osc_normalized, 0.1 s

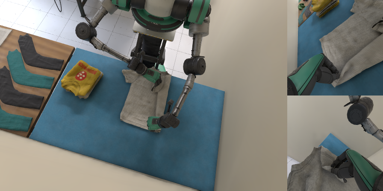R 349 105 36, 1 31 -95, 5 95 31, 0, tips 14 40 125, 21 53 126, 4 52 126, -12 47 121, -28 49 109. L 625 164 35, -1 30 -95, -5 95 30, 0, tips 13 -37 126, 18 -49 125, 3 -48 125, -13 -47 121, -28 -49 110. Base. Camera 854 52 1031, -36 0 -93, -25 96 9

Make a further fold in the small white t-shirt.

[0.000, 0.000, 0.000, 0.000, 0.000, 0.000, 1.00, 0.000, 0.000, 0.000, 0.000, 0.000, 0.000, 0.000, 0.000, 0.000, 0.000, 0.000, 0.000, 0.000, 0.000, 0.000, 0.000, 0.000, 0.000, 0.000, 0.000, 0.000, 1.00, 0.000, 0.000, 0.000, 0.000, 0.000, 0.000, 0.000, 0.000, 0.000, 0.000, 0.000, 0.000, 0.000, 0.000, 0.000, 0.000, 0.000, 0.000]
